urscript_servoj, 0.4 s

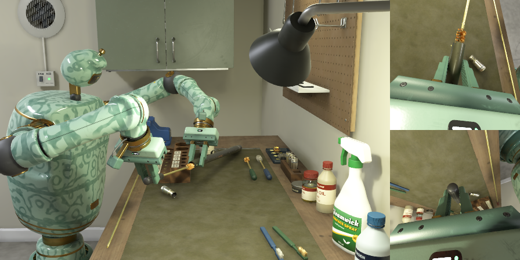R joints 116 66 -83 83 -101 119 -102, 522 -360 1068, 4 48 -88, -100 8 0, 19. L joints 131 19 -121 85 -43 55 108, 551 -21 1013, -3 -62 -78, -100 7 -1, 28. Torso joints 235. Base. Camera 893 -1304 1397, -25 95 -20, 97 26 -1
servoj([2.0212, 1.1538, -1.4453, 1.4506, -1.7582, 2.0835, -1.7771]) # right
rq_move(211) # right
servoj([2.2800, 0.3400, -2.1096, 1.4853, -0.7432, 0.9530, 1.8912]) # left
rq_move(191) # left
set_torso([0.235])
set_base([0.000, 0.000, 0.0000])

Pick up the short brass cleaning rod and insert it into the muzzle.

servoj([1.9900, 1.1341, -1.4179, 1.4999, -1.7286, 2.0274, -1.6910]) # right
rq_move(255) # right
servoj([2.2830, 0.3390, -2.1057, 1.4871, -0.7393, 0.9521, 1.8939]) # left
rq_move(255) # left
set_base([0.000, 0.000, 0.0003])
